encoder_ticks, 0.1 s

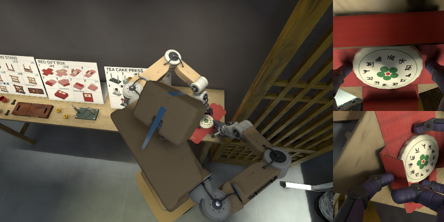R joints 89 10 -112 95 -42 -5 91, 374 10 42, 7 43 -90, 14 89 44, 0, tips 0 0 146, 0 12 108. L joints 87 24 -110 101 -50 -7 -5, 376 103 17, 6 -31 -95, 98 19 0, 109, tips 0 63 146, 0 -63 146. Torso joints 501. Base. Camera -91 -234 1148, 23 42 -88, 82 -56 -5
3061,2160,779,3125,1567,1989,3085,0,0,0,146,0,12,108,3034,2318,791,3192,1474,1969,1989,109,0,63,146,0,-63,146,501,0,0,2048

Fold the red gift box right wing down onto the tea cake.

3044,2164,757,3109,1593,1987,3063,0,0,0,146,0,12,109,3027,2314,787,3186,1477,1965,1986,94,0,59,147,0,-58,148,501,0,0,2048
